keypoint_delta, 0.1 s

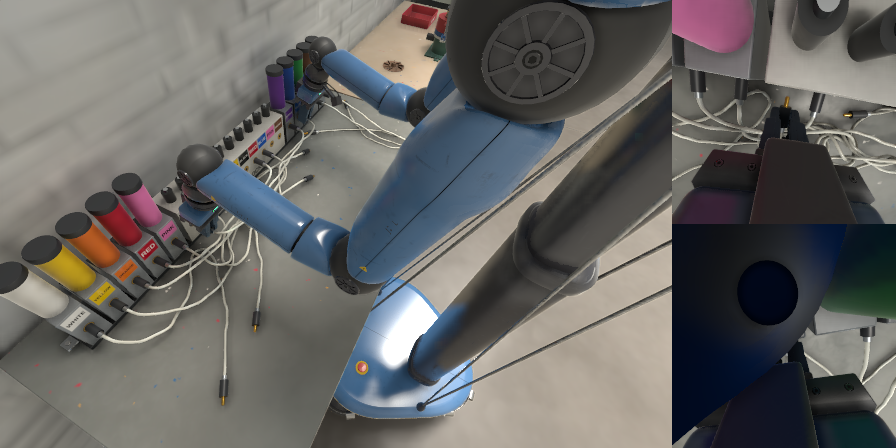R -71 599 884, -26 96 13, 45 0 89, 14. L -266 596 429, -24 96 12, 44 0 90, 14. Base. Camera 1507, 4 80 60, 100 -5 0

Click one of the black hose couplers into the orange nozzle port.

R505498498507501514494500489 L500504501491500488504500513 B500500500
